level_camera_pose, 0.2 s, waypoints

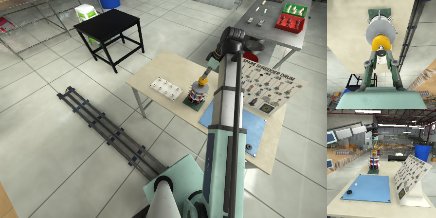R 259 483 514, -14 99 8, -59 -2 -80, 25. Base. Camera 783, 0 87 49, 100 0 0
R565621378486599508441498420025 B500500500

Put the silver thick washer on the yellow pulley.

R565622378486599508440498420000
